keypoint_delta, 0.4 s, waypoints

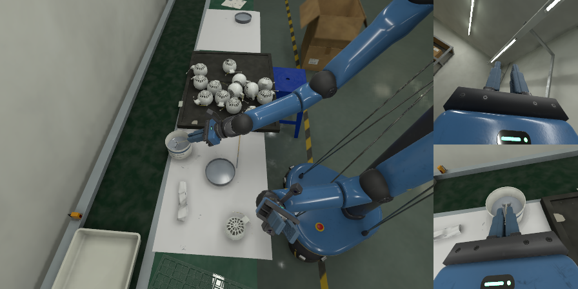R -106 753 567, -87 48 8, 7 -4 100, 8. L 145 515 138, -4 -80 -59, -84 -29 46, 24. Camera 847, -1 82 58, 100 1 0

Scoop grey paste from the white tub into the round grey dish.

R525531497479443512478443495 L500500500
